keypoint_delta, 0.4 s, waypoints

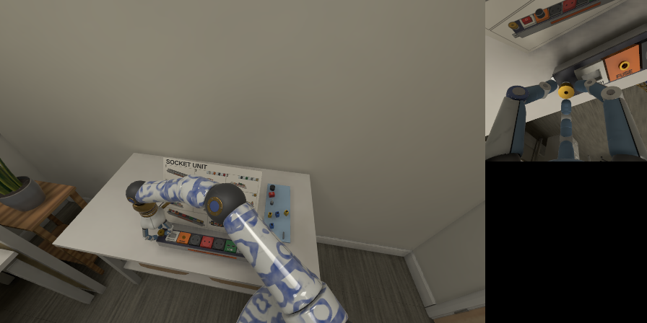R -331 741 374, -2 100 -1, 40 -1 -91, 33, tips 0 -25 146, 21 12 146, -21 13 147. Base. Camera 812, 0 69 73, 100 0 0

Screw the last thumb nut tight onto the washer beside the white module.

R500500499505501490494501510t500506500i495497500m506496499 B500500500
